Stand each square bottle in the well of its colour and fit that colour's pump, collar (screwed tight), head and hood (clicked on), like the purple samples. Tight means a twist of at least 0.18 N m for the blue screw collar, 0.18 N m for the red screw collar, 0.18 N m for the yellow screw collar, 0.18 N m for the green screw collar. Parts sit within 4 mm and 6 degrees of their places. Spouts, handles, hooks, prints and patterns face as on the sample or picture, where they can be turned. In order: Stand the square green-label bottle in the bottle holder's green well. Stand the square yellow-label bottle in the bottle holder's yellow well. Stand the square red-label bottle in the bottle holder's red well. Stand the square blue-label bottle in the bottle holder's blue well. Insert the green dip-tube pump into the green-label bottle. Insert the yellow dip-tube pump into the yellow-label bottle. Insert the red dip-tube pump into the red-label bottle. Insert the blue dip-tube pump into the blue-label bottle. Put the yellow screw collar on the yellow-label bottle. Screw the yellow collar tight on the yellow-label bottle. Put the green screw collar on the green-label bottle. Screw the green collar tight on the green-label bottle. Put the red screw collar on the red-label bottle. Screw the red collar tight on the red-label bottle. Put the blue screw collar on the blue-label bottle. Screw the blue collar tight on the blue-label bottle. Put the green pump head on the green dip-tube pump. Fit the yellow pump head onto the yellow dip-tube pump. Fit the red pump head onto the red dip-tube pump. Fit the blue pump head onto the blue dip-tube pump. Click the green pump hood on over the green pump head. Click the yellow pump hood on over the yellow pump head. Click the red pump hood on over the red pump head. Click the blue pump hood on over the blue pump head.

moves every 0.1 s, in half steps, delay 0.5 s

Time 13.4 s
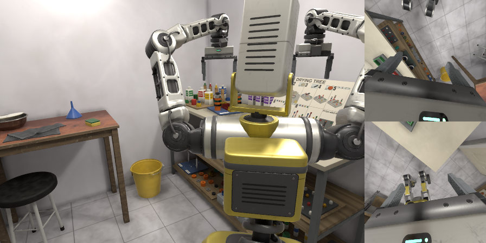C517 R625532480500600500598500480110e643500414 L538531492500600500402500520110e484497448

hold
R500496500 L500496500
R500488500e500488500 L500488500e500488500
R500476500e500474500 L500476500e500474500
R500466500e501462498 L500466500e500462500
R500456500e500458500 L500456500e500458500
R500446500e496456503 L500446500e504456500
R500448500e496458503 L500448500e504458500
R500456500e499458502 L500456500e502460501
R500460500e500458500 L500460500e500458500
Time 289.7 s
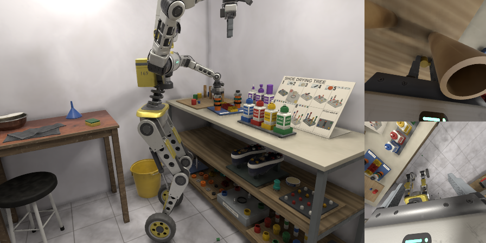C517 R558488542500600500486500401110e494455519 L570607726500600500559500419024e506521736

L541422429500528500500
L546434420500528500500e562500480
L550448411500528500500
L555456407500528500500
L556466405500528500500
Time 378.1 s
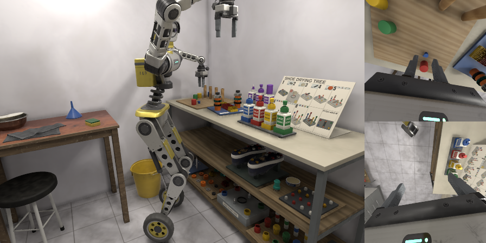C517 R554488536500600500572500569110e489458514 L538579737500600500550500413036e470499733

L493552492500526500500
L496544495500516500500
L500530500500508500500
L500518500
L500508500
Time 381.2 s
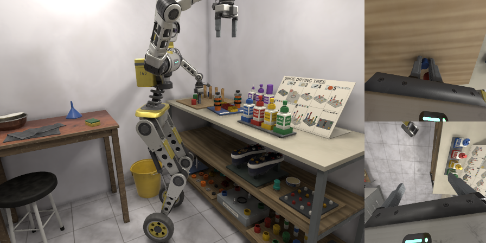C517 R554488536500600500572500569110e489458514 L534607730500600500513500401018e480505736

L537424423500486500500
L544436415499484502500
L547450407499484502500
L549458404500482500500
L549466399498482499500
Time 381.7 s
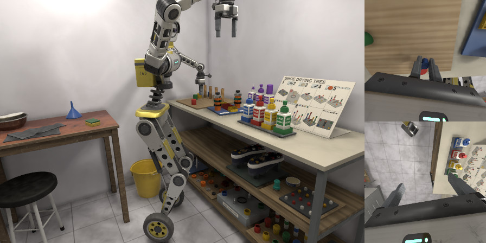C517 R554488536500600500572500569110e489458514 L538585721500600500519500402018e473501735

L549472399498480499500
L552478399500480500500
L552482399500480500500
L553486397500480500500
L551488396500480500500
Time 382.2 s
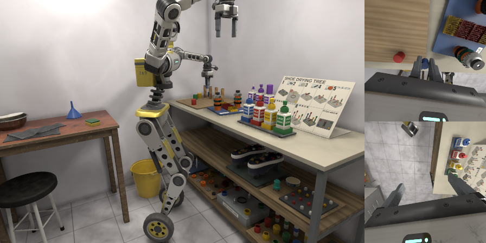C517 R554488536500600500572500569110e489458514 L551571697500600500534500406018e491509737

L551490396498482499500e611532433
L551494396498482499500
L551494396500480500500
L551494396500480500500
R500500500 L551496396500482500500e574490412
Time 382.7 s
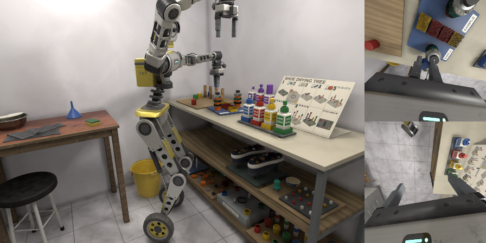C517 R554488536500600500572500569110e489458513 L563566673500600500549500413018e517520731

L550496398499482497500e564480411
L552494399499480497500
L551496396498480499500
L551498396498482499500
L551498396498482499500
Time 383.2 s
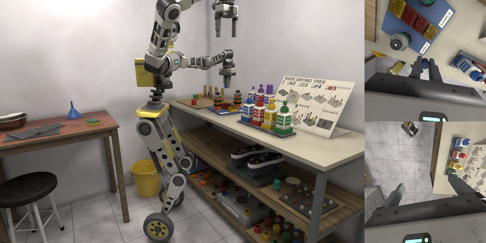C517 R554488536500600500572500569110e489458514 L578565642499600500564501424018e548526705

L551500396499480497500
L548502401501482498500
L541508420500486500500
L529510443498490499500
L517514471
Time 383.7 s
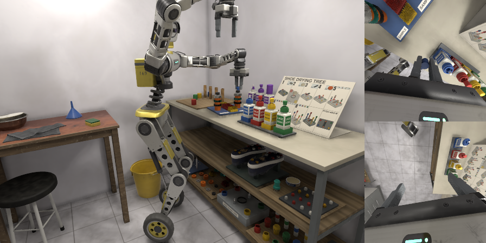C517 R554488536500600500572500569110e489458514 L592563615499600500577501436018e561523678

L507512490
L502510501
hold
hold
hold
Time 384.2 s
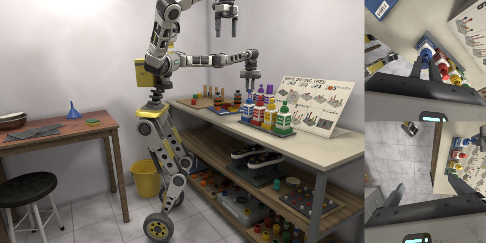C517 R554488536500600500572500569110e489458514 L601565596500600501584500446018e562521656

L500500500500498500500
hold
L500500500500500500500
hold
L500504500
L500514500
L500526500
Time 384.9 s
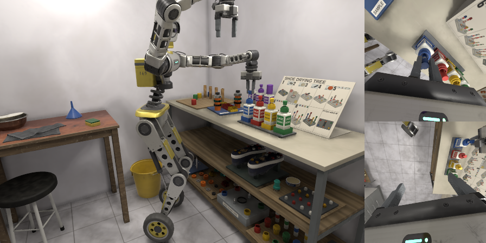C517 R554488536500600500572500569110e489458514 L602567597500600500584500446018e562522656

L500534500
L499538502
L500550504
L502554505
L500554504
hold
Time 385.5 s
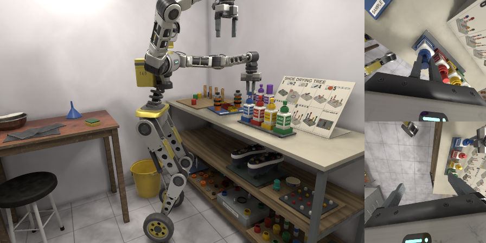C517 R553488536500600500572500569110e490458514 L601569596500600500584500446018e562523656

hold
hold
L500522504
L499508502
L500504500
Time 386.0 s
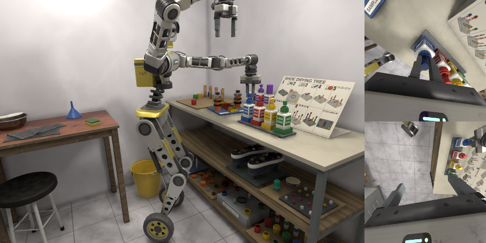C517 R553488536501600500572500569110e489458514 L601573596501600499584498446019e562525657

L500502500502500501518
hold
L500502500
hold
hold
hold
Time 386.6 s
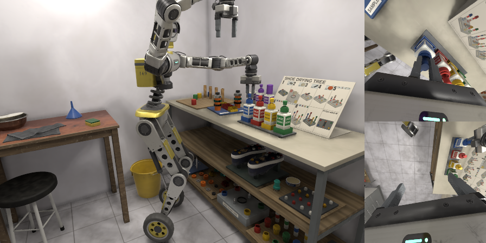C517 R554488536500600500572500569110e490458514 L601573596500600500584500446018e562525656

L500476500
L499454502
L495446511
L490452524500500500520
L482464549
L472474571e499488585
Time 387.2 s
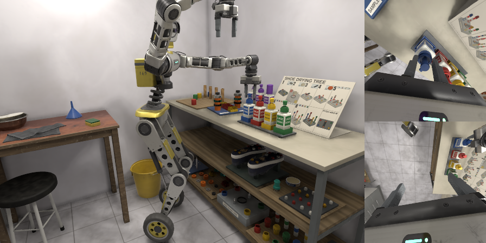C517 R554488536500600500572500569110e489458514 L601571596500600500584500446036e562524656

L463486589e493492602
L459496598499500502500e483496613
L457506602e474506612
L458510604e466512606
L458510604
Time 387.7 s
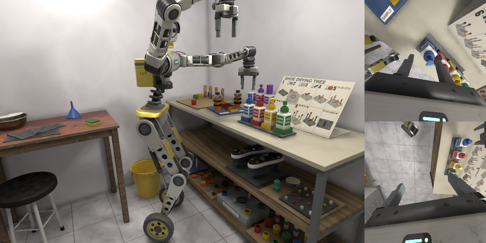C517 R554488536500600500572500569110e489458514 L597560606501600500584500446056e562519667

L458512604
L456516603
L459516602
L459518602
L459518602
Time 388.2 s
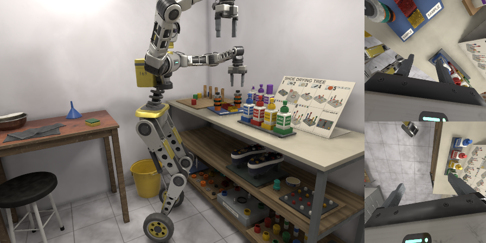C517 R554488536500600500572500570110e490458514 L586560633500600499584499446056e555520696

L457520602
L457520602
L460520601
L460522601
L460522601
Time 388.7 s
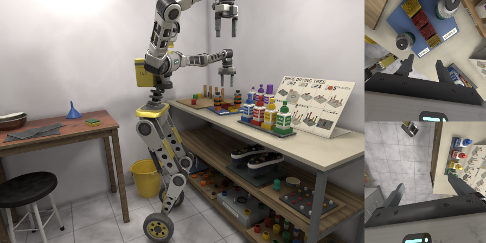C517 R554488536500600500572500569110e489458514 L575565660500600499584500446056e536521720

L457522602
L457522602
L458522600
L460522601
L459522602
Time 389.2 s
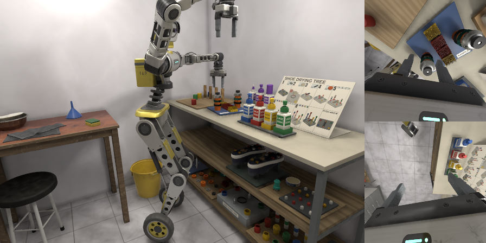C517 R554488536500600500572500569110e489458514 L563571687500600500584500446056e509517734

L459524602
L460524601e443482493
L460524601e452490493
L460522601e461494493
L460524601
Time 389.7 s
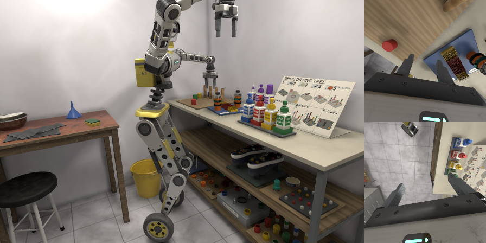C517 R554488536500600500572500569110e489458514 L552576714500600500584500446056e485508737

L458524600
L458524600
L460526601
L461528599e499516502
L463528594
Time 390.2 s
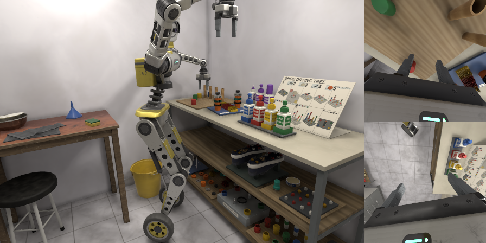C517 R553488536500600500572500569110e489458514 L541583741500600499584500446056e473505735

L470526572
L478524552
L491518527
L498514508
L500508500
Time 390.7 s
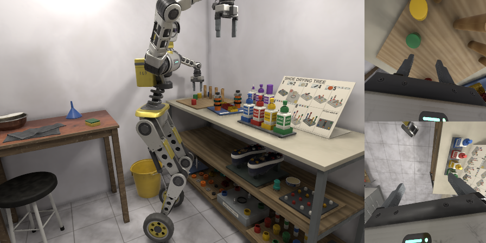C517 R554488536500600500572500569110e489458514 L530590767500600499584500446056e472507735

hold
hold
hold
L500516500
L498532499
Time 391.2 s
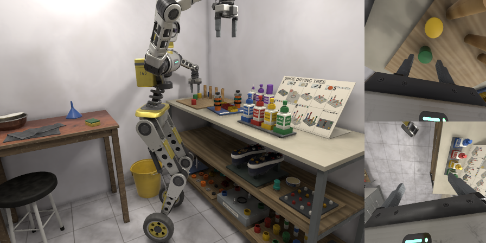C517 R554488536500600500572500569110e489458514 L527594774500600500584500446056e474509736

L501534498
L500528500
L500518500
L500512500
hold
hold
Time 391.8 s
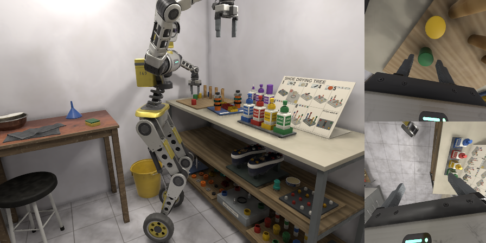C517 R554488536500600500572500569110e489458514 L527599774500600500584500446056e475509736

L500500500
L500500500500500500460
L500500500500500500460
L500500500500500500460
L500500500500500500490
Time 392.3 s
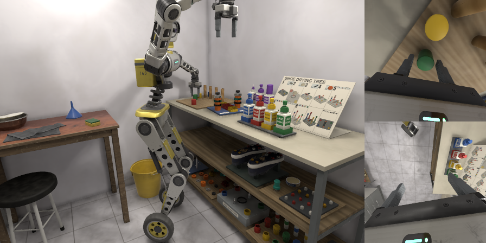C517 R554488536500600500572500569110e489458514 L527602774500600500584500446056e478511737

L500500500500500500490
L500500500500500500490
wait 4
L500480500
L504456497e478492495
L509432491
L516418486
L529412479
L540412471
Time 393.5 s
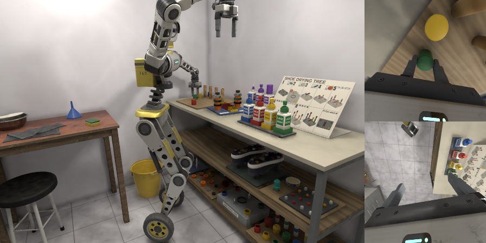C517 R554488536500600500572500569110e489458514 L527602774500600500584500446039e477510737

L546414463e503492499
L550416460500502500500
L551418461
L549420462
L544428466
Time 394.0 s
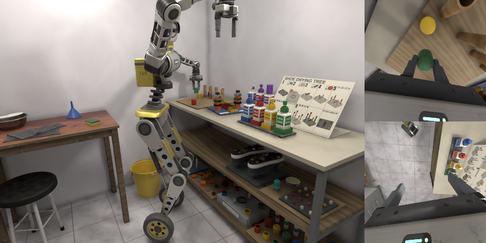C517 R554488536500600500572500569110e489458514 L532582770500600500584500446039e473505735

L537440472
L527458478
L519472485
L508486493
L503496499
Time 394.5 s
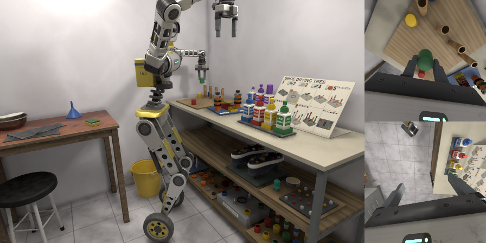C517 R554488536500600500572500569110e489458514 L545560760500600500584500445039e478504736

hold
hold
L501500498500502500500 B500500499
B500500494
B500500485
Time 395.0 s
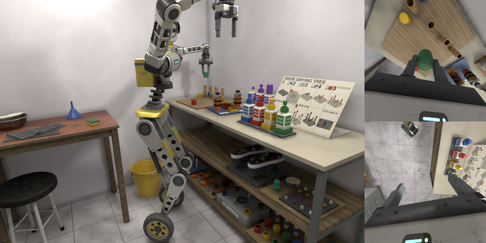C517 R554488536500600500572500569110e489458514 L550551756500600500584500445039e481504736

L500500500 B500500477
R499500497 L503500499 B500500469
B500500462
B500500454
B500500447
R498500499 L501500498 B500500441
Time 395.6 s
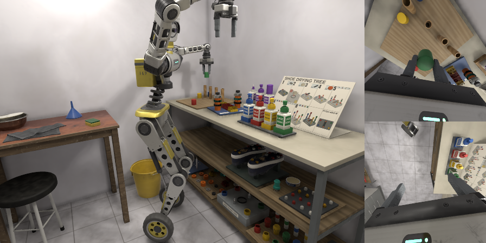C517 R551488534500600500574500567110e486458513 L554551753500600500581500442039e486504736

B500500436
B500500431
B500500427
B500500423
B500500420
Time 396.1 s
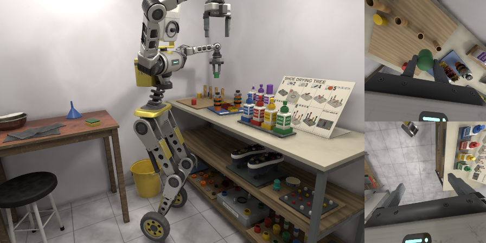C517 R537488520500600500584500554110e468458510 L577551737500600500571500429039e508504730

B500500417
R498500499 L501500498 B500500415
B500500415
B500500415
B500500416
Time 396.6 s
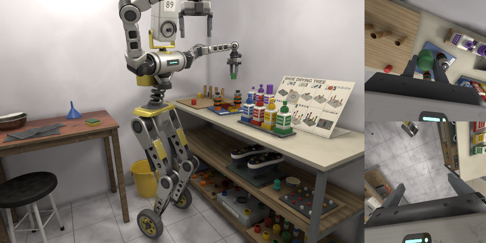C517 R514488506500600500594500533110e446458512 L603552707500600500552500415039e532504718

B500500417
B500500419
B500500422
L499500502 B500500426
B500500431
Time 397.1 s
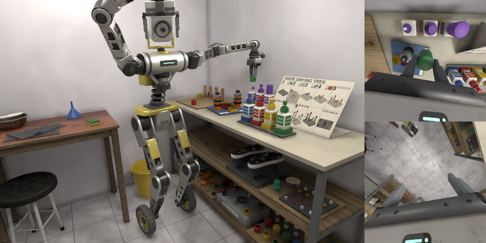C517 R475488495500600500600500499110e411458526 L628552654500600500520500402039e567504685

R502500501 B500500436
B500500442
B500500448
B500500454
L501500503 B500500461
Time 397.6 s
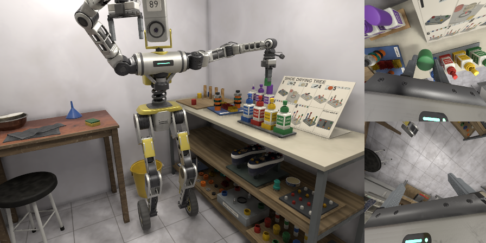C517 R441488497500600500596500471110e389458544 L633552605500600500491500400039e584504654

R501500498 B500500469
B500500477
B500500484
R502500501 L501500503e501508503 B500500492
hold
